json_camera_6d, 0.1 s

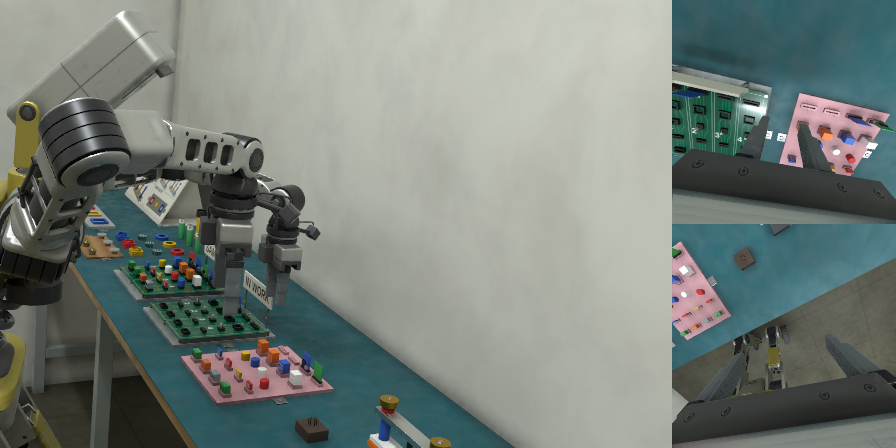R -166 103 1232, -12 96 24, 26 26 -93, 110. L -129 152 1754, -13 96 24, 47 27 -84, 41. Base. Camera 695, 12 -96 -24
{"right": {"position": [-0.166, 0.103, 1.232], "rotation": [0.959, 0.051, 0.278, 0.256, 0.261, -0.931], "gripper": 0.110}, "left": {"position": [-0.129, 0.152, 1.754], "rotation": [0.872, -0.006, 0.490, 0.473, 0.271, -0.838], "gripper": 0.041}, "base": [0.000, 0.000, 0.000]}

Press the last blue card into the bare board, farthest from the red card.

{"right": {"position": [-0.166, 0.103, 1.232], "rotation": [0.959, 0.052, 0.278, 0.256, 0.262, -0.931], "gripper": 0.110}, "left": {"position": [-0.095, 0.170, 1.700], "rotation": [0.872, -0.009, 0.490, 0.474, 0.268, -0.839], "gripper": 0.041}, "base": [0.000, 0.000, 0.000]}
